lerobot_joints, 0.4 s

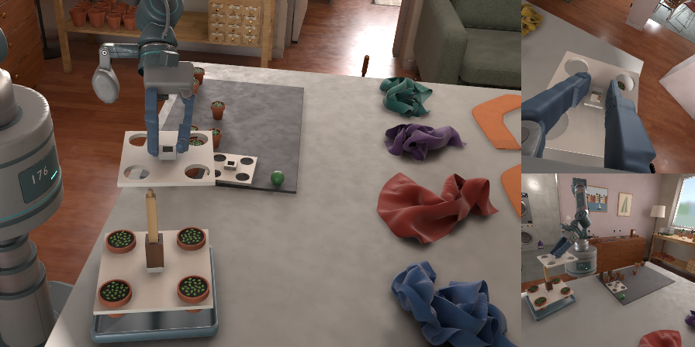R joints 6 19 109 -64 46 -74, 588 -222 1151, 28 -68 -67, -92 -39 1, 29. Torso joints 225. Base. Camera 960 -966 1679, -21 79 -57, 96 29 5
{"j1.pos": 6.1, "j2.pos": 19.1, "j3.pos": 109.2, "j4.pos": -64.5, "j5.pos": 46.2, "j6.pos": -74.0, "grip.pos": 32, "t1.pos": 224.7, "forward.pos": 0.0, "left.pos": 0.0, "turn_left.pos": 0.0}

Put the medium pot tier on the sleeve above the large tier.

{"j1.pos": 13.8, "j2.pos": 20.4, "j3.pos": 108.8, "j4.pos": -68.1, "j5.pos": 39.6, "j6.pos": -76.5, "grip.pos": 18, "t1.pos": 224.7, "forward.pos": 0.0, "left.pos": 0.0, "turn_left.pos": 0.0}
